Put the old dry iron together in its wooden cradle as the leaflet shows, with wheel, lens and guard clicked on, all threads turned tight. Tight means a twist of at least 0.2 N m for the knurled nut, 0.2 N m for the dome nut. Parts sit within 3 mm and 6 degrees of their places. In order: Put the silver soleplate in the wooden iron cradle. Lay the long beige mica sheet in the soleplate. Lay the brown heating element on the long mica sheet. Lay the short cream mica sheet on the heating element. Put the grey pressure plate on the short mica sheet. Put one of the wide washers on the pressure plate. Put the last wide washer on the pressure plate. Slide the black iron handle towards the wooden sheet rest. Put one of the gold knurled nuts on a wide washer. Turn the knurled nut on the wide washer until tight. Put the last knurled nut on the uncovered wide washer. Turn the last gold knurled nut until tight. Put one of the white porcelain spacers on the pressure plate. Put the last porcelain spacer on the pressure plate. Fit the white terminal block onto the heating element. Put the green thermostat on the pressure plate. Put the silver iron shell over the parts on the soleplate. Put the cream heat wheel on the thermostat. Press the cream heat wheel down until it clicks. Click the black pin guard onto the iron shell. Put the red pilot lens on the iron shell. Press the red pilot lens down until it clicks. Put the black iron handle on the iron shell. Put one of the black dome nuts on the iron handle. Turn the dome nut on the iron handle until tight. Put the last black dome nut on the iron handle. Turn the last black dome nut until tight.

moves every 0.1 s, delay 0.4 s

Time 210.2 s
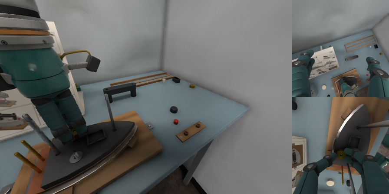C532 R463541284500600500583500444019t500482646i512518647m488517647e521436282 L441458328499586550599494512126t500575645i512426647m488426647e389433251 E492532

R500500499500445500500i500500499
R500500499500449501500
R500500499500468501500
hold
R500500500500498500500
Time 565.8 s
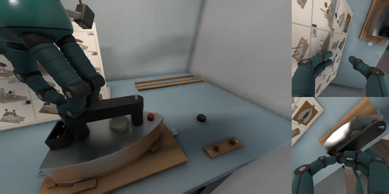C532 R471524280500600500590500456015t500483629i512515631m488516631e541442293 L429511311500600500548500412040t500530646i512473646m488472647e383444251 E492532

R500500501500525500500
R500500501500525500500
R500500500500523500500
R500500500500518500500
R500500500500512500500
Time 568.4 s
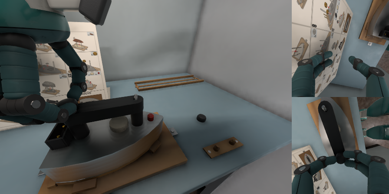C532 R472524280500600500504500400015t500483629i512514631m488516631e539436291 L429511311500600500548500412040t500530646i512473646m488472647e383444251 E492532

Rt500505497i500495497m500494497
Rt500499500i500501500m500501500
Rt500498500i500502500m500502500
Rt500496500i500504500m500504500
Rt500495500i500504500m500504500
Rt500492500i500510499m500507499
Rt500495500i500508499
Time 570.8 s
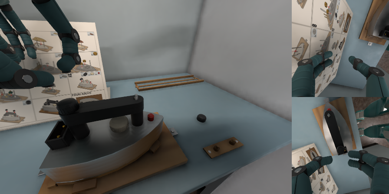C532 R472513280500600500503500400033t500474629i512525631m488524630e542431289 L429511311500600500548500412040t500530646i512473646m488472647e383444251 E492532

Rt500473517i500530517m500530517
Rt500458514i500537514m500538514
Ri500532506m500533506
Rt500476499
Ri500512499m500511499
Rm500506499
Ri500504499
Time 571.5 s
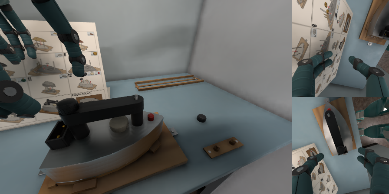C532 R472513280500600500503500400110t500435647i512562648m488563648e542431289 L429511311500600500548500412040t500530646i512473646m488472647e383444251 E492532

Re498495497
Re495485491
Re492475484
Re490473481
R500499501e489475480
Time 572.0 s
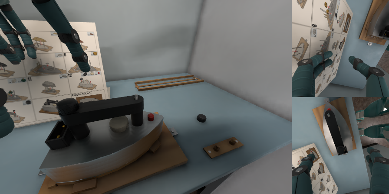C532 R472513280500600499503499400126t500425645i512574647m488574647e542430289 L429511311500600500548500412040t500530646i512473646m488472647e383444251 E492532

Re488478480
R500499501501500500500e488479479
Re493490489
hold
hold
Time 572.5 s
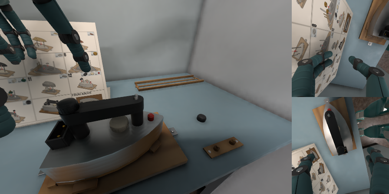C532 R472512280500600499503499400126t500425645i512574646m488574647e536417279 L429511311500600500548500412040t500530646i512473646m488472647e383444251 E492532

hold
hold
R504501501500498500500t500507500i500494500m500494500
R511503503500495500500t500513500i500488500m500488500
R521505507500489500500t500512500i500488500
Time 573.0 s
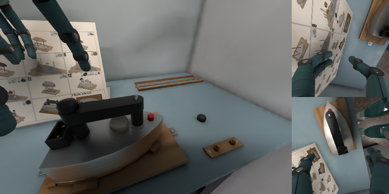C532 R472513280500600500503500400126t500425645i512574646m488574647e534414276 L429511311500600500548500412040t500530646i512473646m488472647e383444251 E492532

R530507510500484500500t500509500i500489500m500490500
R535508511500481500500t500507500i500489500m500490500
R537509511500479500500t500506500i500489500m500489500
R536509511500477500500t500505500i500489500m500490500
R535509511500477500500t500506500i500489500m500490500e533506508
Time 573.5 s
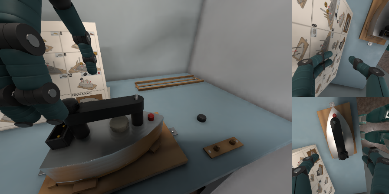C532 R480515283500600500518500402106t500438646i512561647m488561647e542415279 L429511311500600500548500412040t500530646i512473646m488472647e383444251 E492532

R534508511500477499500t500507500i500488500m500489500e531506506
R534508511500476499500t500508500i500488500m500489500e530508505
R534508511500476500500t500509500i500488500m500489500
R534508511500476500500t500509500i500488500m500488500
R534509510500476500500t500509500i500489500m500488500
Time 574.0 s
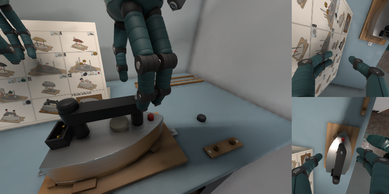C532 R500519289500600500557500418080t500447646i512544647m488546647e560418284 L429511311500600500548500412040t500530646i512473646m488472647e383444251 E492532

R534508511501476500500t500508500i500495500m500494500
R534508511501476500500t500511500i500495500m500494500
R534509511500476500500t500512500
R536510511500477499500t500504499i500495499m500495499e531508493
R536510511500478499500t500514496i500487496m500486496
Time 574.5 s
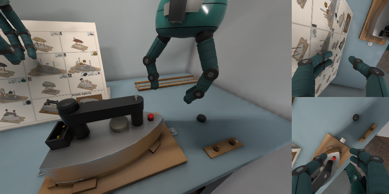C532 R518524295499600500588501452052t500460646i512528647m488530647e580424285 L429511311500600500548500412040t500530646i512473646m488472647e383444251 E492532

R534513511500479500500t500503499i500498499m500497499
R531519510500482500500t500513497i500493498m500492498
R521526507500488500500t500498502i500507502m500506502
R511529504
R504524502501498500500e496510507
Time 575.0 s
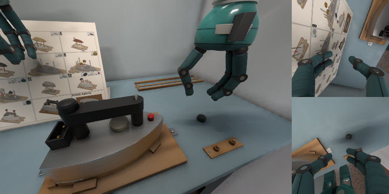C532 R538530301500600500600500493027t500475644i512519645m488520645e597430282 L429511311500600500548500412040t500530646i512473646m488472647e383444251 E492532

R501515500e495505505
R500507500
hold
hold
hold
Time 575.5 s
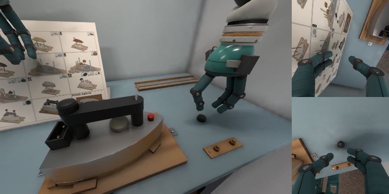C532 R544542303500600500600500505034t500474645i512525647m488525647e599437284 L429511311500600500548500412040t500530646i512473646m488472647e383444251 E492532

hold
R500506503
R500514507
R500520508
R499521506
R500517503
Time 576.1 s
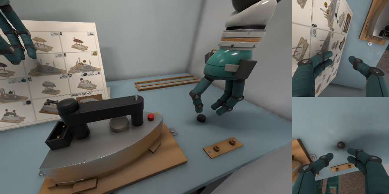C532 R544544304500600501600500504034t500474646i512526647m488525647e598438284 L429511311500600500548500412040t500530646i512473646m488472647e383444251 E492532

R500511501
hold
R500501500
hold
hold
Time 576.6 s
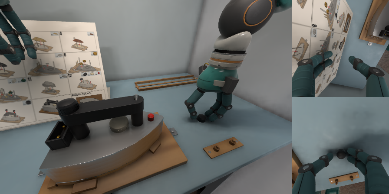C532 R544553306500600500600500504034t500474646i512526647m488525647e596444288 L429511311500600500548500412040t500530646i512473646m488472647e383444251 E492532

Rt500505500i500495500m500494500
hold
Rt500505500i500495500
Rt500505500i500495500m500494500
Rt500505500i500495500m500494500
Rt500505500i500495500m500494500
Rt500501500i500495500m500499500
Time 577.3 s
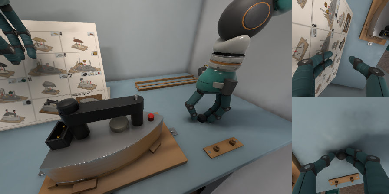C532 R544553306500600500600500504025t500478646i512521647m488520647e596444288 L429511311500600500548500412040t500530646i512473646m488472647e383444251 E492532

Rt500502499i500499499m500498499
Rt500507497i500496498m500494497
Rt500513495i500492497m500490496
Rt500512496m500491497
hold
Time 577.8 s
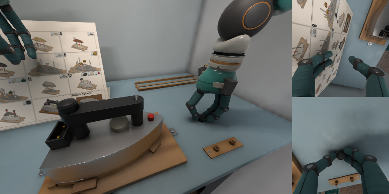C532 R544553306500600500600500504018t500481646i512517647m488516647e596444288 L429511311500600500548500412040t500530646i512473646m488472647e383444251 E492532

hold
R500496500t500511496i500492497m500491497
R500489500m500490497
R498478499i500491497e501485494
R493470497t500512495
R479466493
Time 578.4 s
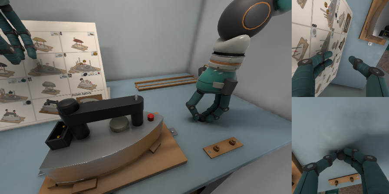C532 R544553306500600500600500504015t500483645i512516646m488515646e596444288 L429511311500600500548500412040t500530646i512473646m488472647e383444251 E492532

R467465489499499499500m500490496
R463470487499495499500t500513495
R465478488499489500500i500490497m500489496
R474486491500480500500e481493504
R482490494500473501500e487495502
